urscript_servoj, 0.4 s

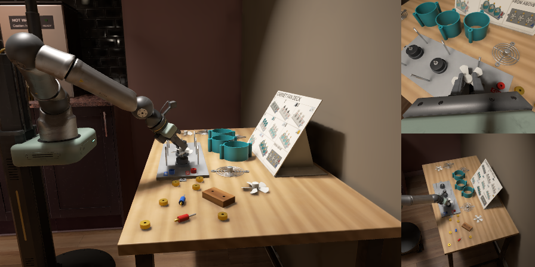R joints 81 61 66 116 -44 17 -33, 554 -157 89, 57 38 -73, 55 -83 0, 19. Torso joints 532. Camera 559 -1179 374, 7 97 -23, 100 -7 -2
servoj([1.4122, 1.0586, 1.1463, 2.0248, -0.7662, 0.2882, -0.5823])
rq_move(210)
set_torso([0.532])

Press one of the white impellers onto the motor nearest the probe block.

servoj([1.4060, 1.0737, 1.1421, 2.0139, -0.7667, 0.3043, -0.5912])
rq_move(255)
